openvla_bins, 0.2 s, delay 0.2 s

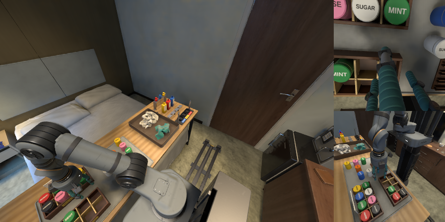R -489 460 659, -1 76 65, -17 -64 75, 68. Base. Camera 910, 0 -76 -65

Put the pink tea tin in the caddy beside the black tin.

140 104 156 128 122 122 136 128 128 128
